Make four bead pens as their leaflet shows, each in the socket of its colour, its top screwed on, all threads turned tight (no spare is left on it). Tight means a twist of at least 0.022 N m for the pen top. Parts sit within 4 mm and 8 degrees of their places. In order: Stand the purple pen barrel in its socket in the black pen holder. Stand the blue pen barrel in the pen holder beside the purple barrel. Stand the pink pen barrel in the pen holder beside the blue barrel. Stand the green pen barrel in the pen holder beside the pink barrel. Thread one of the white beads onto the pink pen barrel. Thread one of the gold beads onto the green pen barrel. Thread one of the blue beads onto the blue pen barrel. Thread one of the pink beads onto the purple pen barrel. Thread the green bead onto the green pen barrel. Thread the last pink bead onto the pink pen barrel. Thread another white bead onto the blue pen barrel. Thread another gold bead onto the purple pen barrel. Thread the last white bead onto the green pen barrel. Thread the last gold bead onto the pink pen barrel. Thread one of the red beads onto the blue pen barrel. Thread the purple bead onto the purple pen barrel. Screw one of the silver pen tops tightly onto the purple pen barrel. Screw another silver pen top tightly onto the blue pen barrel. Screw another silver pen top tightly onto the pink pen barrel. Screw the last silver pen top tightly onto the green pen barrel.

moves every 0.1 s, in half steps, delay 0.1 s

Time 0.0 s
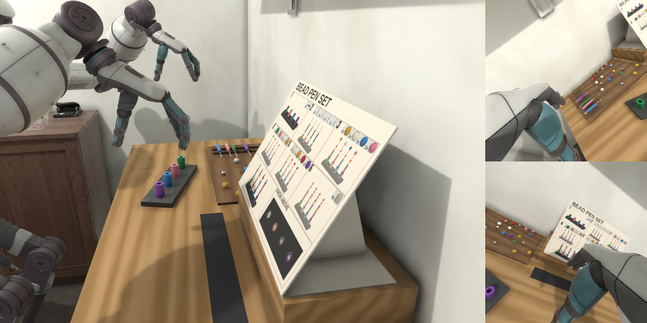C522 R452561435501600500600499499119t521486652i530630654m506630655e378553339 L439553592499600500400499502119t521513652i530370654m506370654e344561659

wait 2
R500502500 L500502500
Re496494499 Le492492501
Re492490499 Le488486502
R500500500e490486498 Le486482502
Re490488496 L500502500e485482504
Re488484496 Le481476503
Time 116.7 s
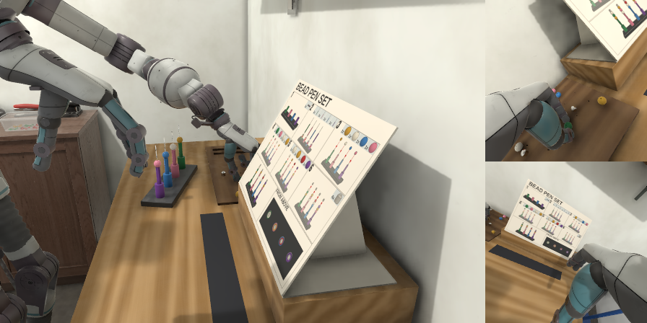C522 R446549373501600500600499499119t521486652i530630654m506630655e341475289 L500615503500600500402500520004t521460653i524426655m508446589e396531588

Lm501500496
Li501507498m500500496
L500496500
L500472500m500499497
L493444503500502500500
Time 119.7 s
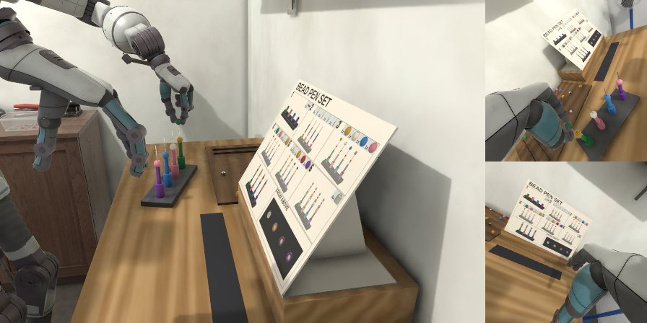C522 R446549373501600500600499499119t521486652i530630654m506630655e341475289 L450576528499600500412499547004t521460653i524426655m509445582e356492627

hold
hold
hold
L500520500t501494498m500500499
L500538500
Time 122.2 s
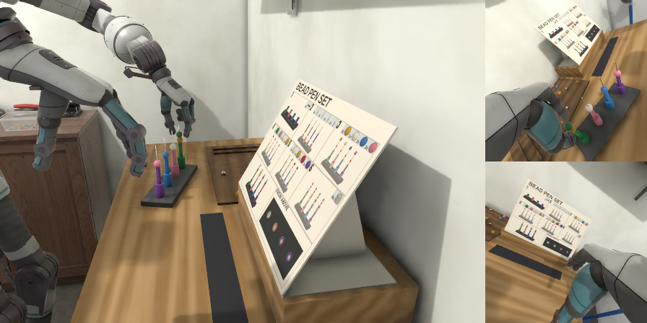C522 R446549373501600500600499499119t521486652i530630654m506630655e341475289 L450584528499600500412499547018t522469653i523415655m509446588e357496626

L513420496500502498500m499500503
L528426490502506498500
L558466479504512499500m500500503
L588512472504516499500
L601538468504518499500
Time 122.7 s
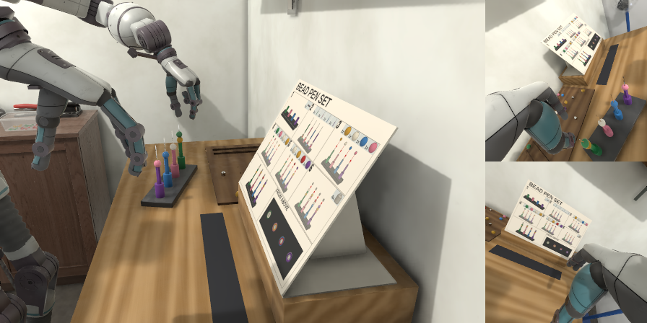C522 R446549373501600500600499499119t521486652i530630654m506630655e341475289 L461572524501600502415500553018t522469653i523415655m508446592e365496623

L604540469505518497500e585544453
L601538468505520495500e581536451
L599538468505520493500e580534446
L599536468505518493500
L599542468505518493500
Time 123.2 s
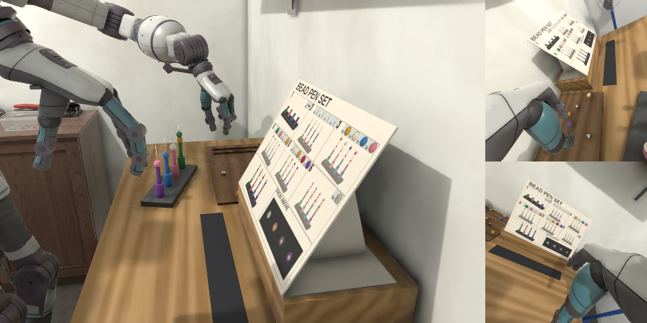C522 R446549373501600500600499499119t521486652i530630654m506630655e341475289 L488583516505600506426499567018t522469653i523415655m508446593e387506610

L600540470505518493500
L600540470505518493500
L600540470505518493500
L599540468505520493500
L598540470505520493500e569518416
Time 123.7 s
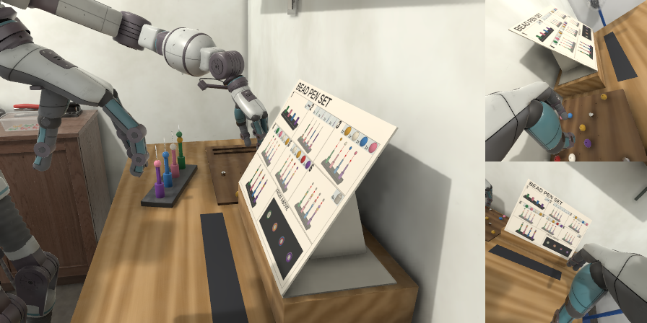C522 R446549373501600500600499499119t521486652i530630654m506630655e341475289 L514593508511599509439500579018t522469653i523415655m508446593e406513591

L600540470505518493500e568518410
L600542470503518492500e563522403
L590548470503518492500
L566548480503512492500
L538548490503506494500
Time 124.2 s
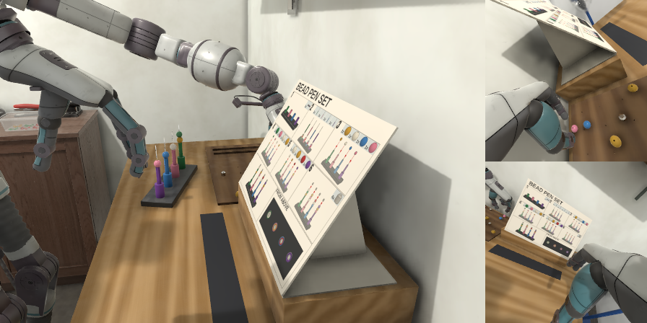C522 R446549373501600500600499499119t521486652i530630654m506630655e341475289 L538604500517598509452500588018t522469653i523415655m508446593e421519566

L514536500
hold
hold
hold
hold
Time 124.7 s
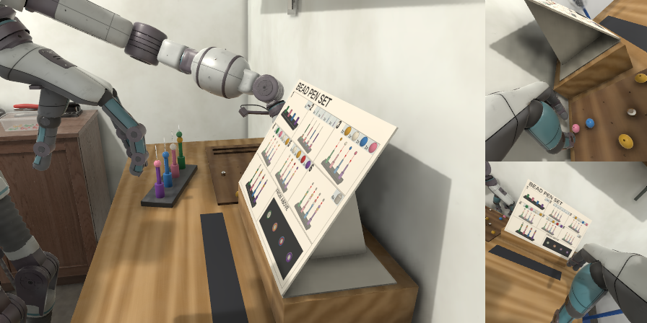C522 R446549373501600500600499499119t521486652i530630654m506630655e341475289 L540608500518598510453500588018t522469653i523415655m508446593e422521562

hold
L500516500
L500530500
L498536498
L502526500
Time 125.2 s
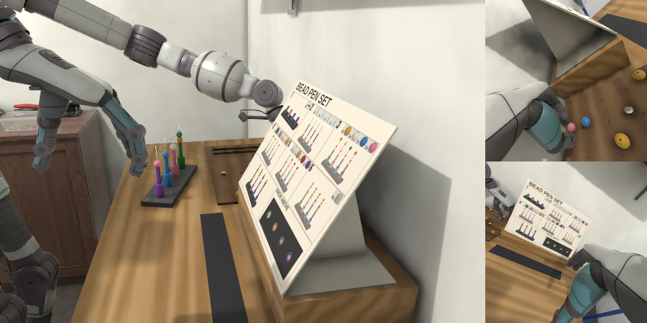C522 R446549373501600500600499499119t521486652i530630654m506630655e341475289 L540613500518598510453500588018t522469653i523415655m508446593e422524560

L502514500
hold
hold
L498502500
Lt500499500i500504499
Lt500495500i501507499
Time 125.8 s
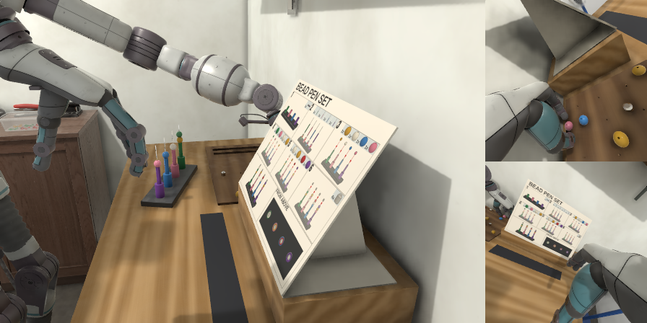C522 R446549373501600500600499499119t521486652i530630654m506630655e341475289 L540615499519598510453500588018t522469653i523415655m508446593e422525559

Li501506500
Li500504500
Lt499496500i500505500
Li501506500
Lt500496500i501506500
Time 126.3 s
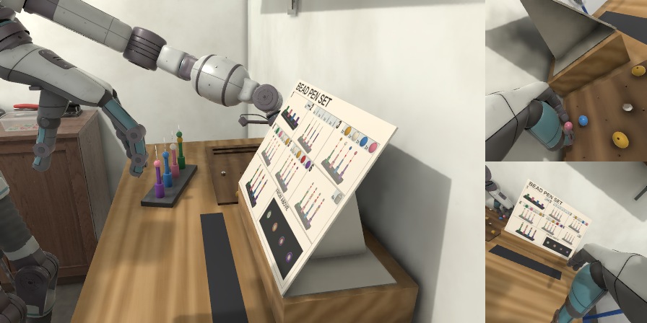C522 R446549373501600500600499499119t521486652i530630654m506630655e341475289 L540615499519598509453500588008t521463653i523422655m508446593e422525559

Lt500496500i501506500
Lt500496500i501507500
Lt500498499i500505498
Lt501495498i501507497m500500496
hold
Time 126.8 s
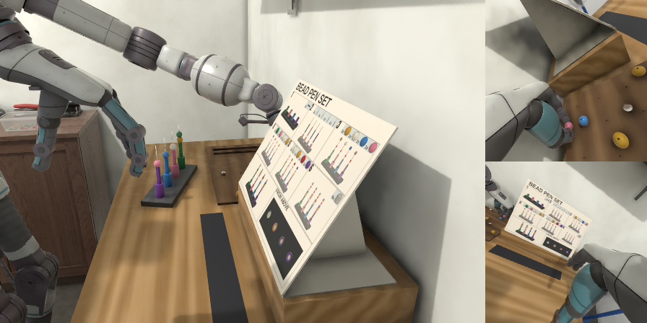C522 R446549373501600500600499499119t521486652i530630654m506630655e341475289 L540615499519598509453500588004t521461653i524427655m508446593e422525559

Lt501492498i501507498m500500496
Lm500500496
Lm500500496
hold
Lm500500496
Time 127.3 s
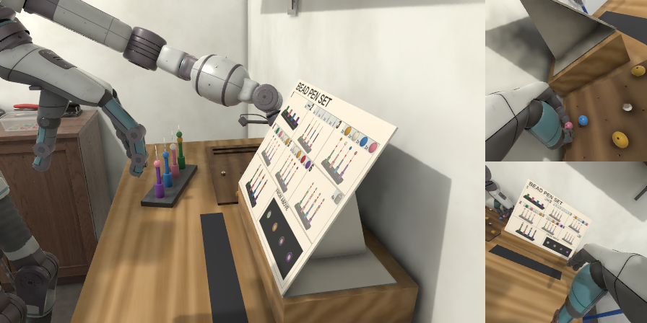C522 R446549373501600500600499499119t521486652i530630654m506630655e341475289 L540615499519598509453500588004t521460653i524427655m508446585e422525559

L502498500
L500474500
L494446501500498500500t500494499m500499498e500468536
L469430503500494500500t500495499i501506499m500499500
L438436508500488500500i501505499m500500501
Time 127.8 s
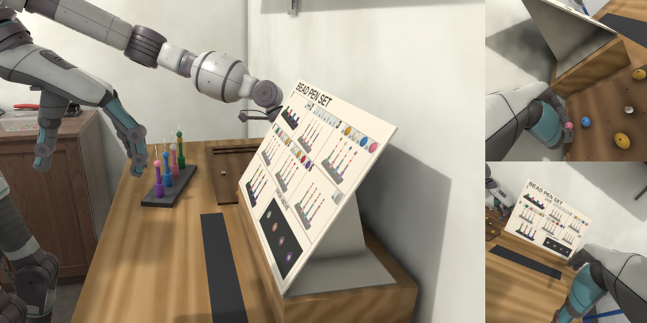C522 R446549373501600500600499499119t521486652i530630654m506630655e341475289 L539608500519598510452500588004t521460653i524427655m509445581e421519567

L411452510500484502500t501494499i501506499m500501502
L403456510498484502500
L401460510498482502500t501493499i501507498
L401464510500482502500t501493498m500499499
L401464508500482502500i501507498m500499498
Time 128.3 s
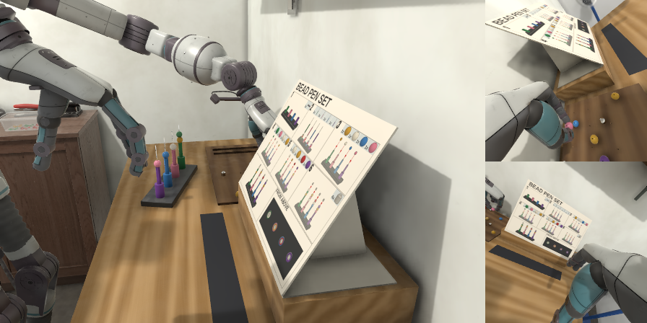C522 R446549373501600500600499499119t521486652i530630654m506630655e341475289 L515595502517598513439500580004t521460654i524427656m509446583e406514590

L399462510500482502500e443486562
L399462510500482502500e444486558
L401460510500482500500e445488552
L401462510500482502500e444490547
L401462510500482502500e446488542
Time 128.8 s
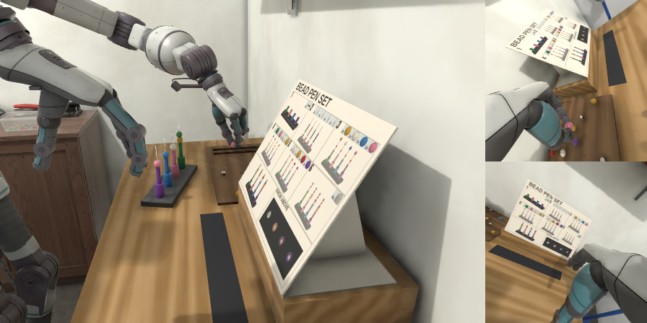C522 R446549373501600500600499499119t521486652i530630654m506630655e341475289 L489585505515598515427501569004t521460653i524427656m509445581e391511605

L401462510500480502500e449486538
L401464510502480502500e451486537
L401464512502482502500e454484533
L401462510500482502500e454482531
L403466510500482502500e457484527
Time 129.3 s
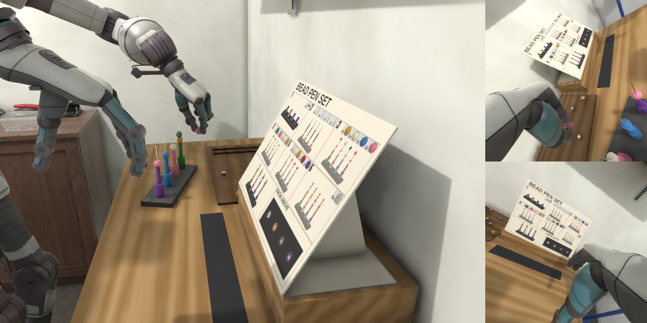C522 R446549373501600500600499499119t521486652i530630654m506630655e341475289 L463575508512598517417500555004t521460653i524427656m509445581e377507615

L414474508502484502500e464488522
L442500507502490502500e478498511
L475520504
L494524501502498502500
Lt501495499i501506498
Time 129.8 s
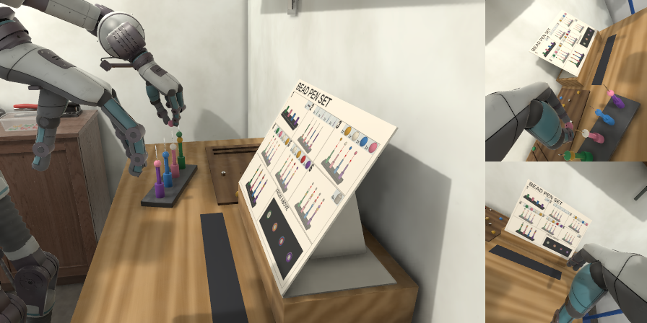C522 R446549373501600500600499499119t521486652i530630654m506630655e341475289 L447574510510598518412500547004t521460653i524427656m509445581e371507618

Lt501496499i501505498m500500502
hold
Lm500501503
L500506500
L502510502
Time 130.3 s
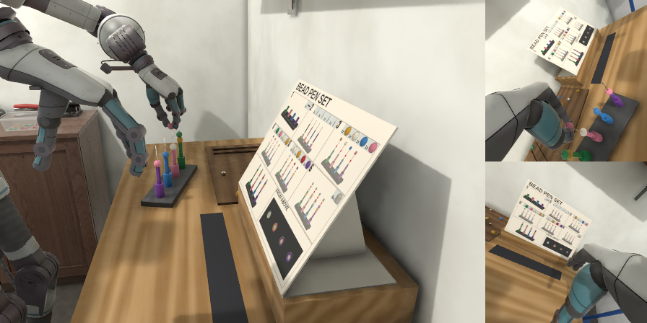C522 R446549373501600500600499499119t521486652i530630654m506630655e341475289 L447574510510598519412500547004t522461653i524427655m509445584e372507617

L502512502
L500512502
L498508500
hold
hold
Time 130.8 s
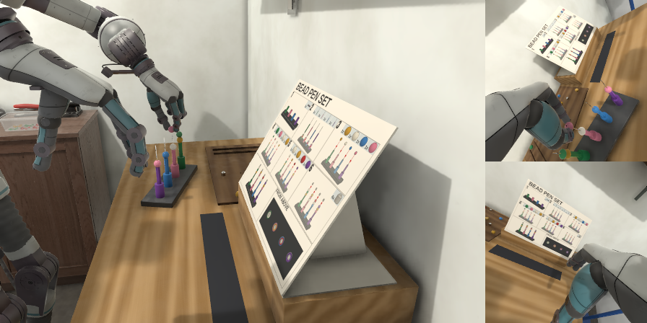C522 R446549373501600500600499499119t521486652i530630654m506630655e341475289 L447576510509598519412500547004t522461653i524427655m509446585e371508617

L500520500
L500540500
L500548500
L502538500
L500522500
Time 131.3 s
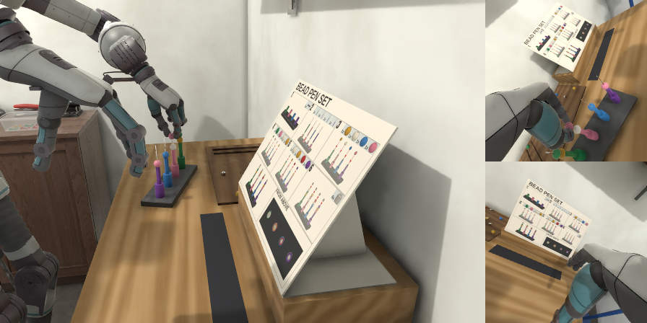C522 R446549373501600500600499499119t521486652i530630654m506630655e341475289 L448584510509598519412499547004t522461653i524427655m509446585e371511616

L500508500
hold
hold
L500500500500502500500i500503499
Lt500499500i500501500
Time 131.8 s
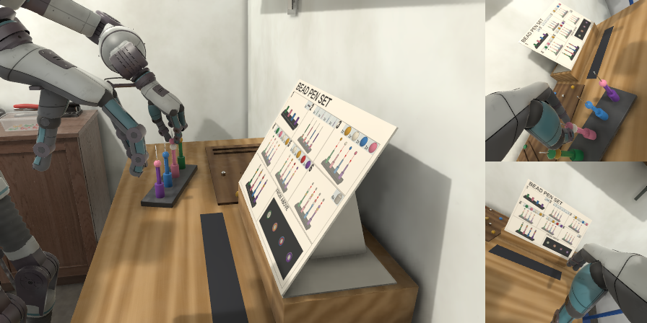C522 R446549373501600500600499499119t521486652i530630654m506630655e341475289 L448586510510598519412500547004t522461653i524427655m509446585e370512616

L500500500498500500500t500501500i501500500
L500500500498496500500i500499500
L500500500500498500500t500501500
Lt500501500i499499500
Lt500503500i499497500
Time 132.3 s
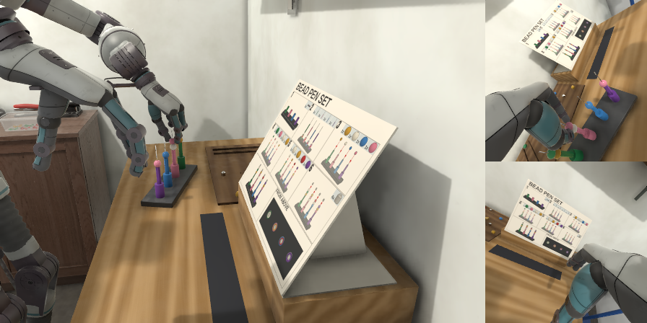C522 R446549373501600500600499499119t521486652i530630654m506630655e341475289 L448586510509598518411500546007t521462653i524425655m509446585e370512616

Lt500506500i499492500m500500502
Lt500507500i499491500m500501504
Lt500504500m500500506
Lt500501500m500501504
L500496500m500500503
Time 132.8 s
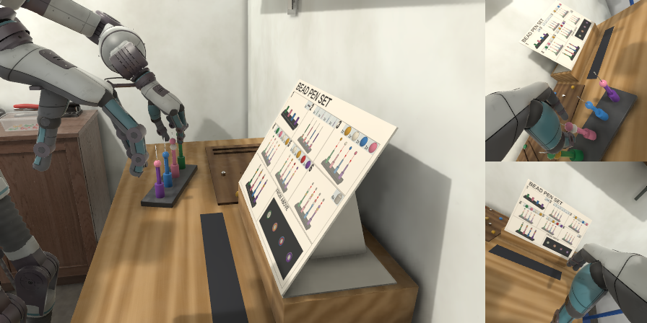C522 R446549373501600500600499499119t521486652i530630654m506630655e341475289 L448586510509598518411500546018t521469653i523416655m509446590e370512616

L500468500m500499502
L502438500m500499502e507468509
L517424505e513460510
L535434510498500502500
L564480517495500505500
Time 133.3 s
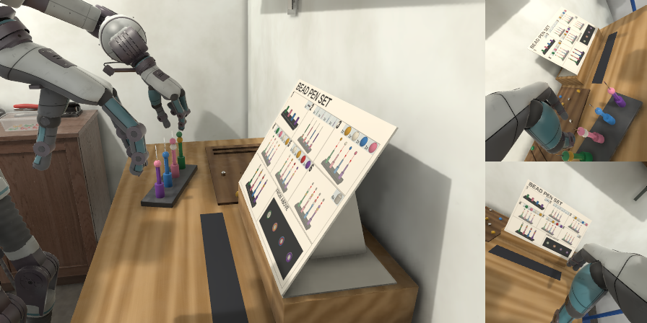C522 R446549373501600500600499499119t521486652i530630654m506630655e341475289 L451572511510598518412500547018t521469653i523415655m509446593e372505618

L592524521493500505500
L604548523491500505500
L605550525491500503500
L603550527491498503500
L601552527491498503500e539516474
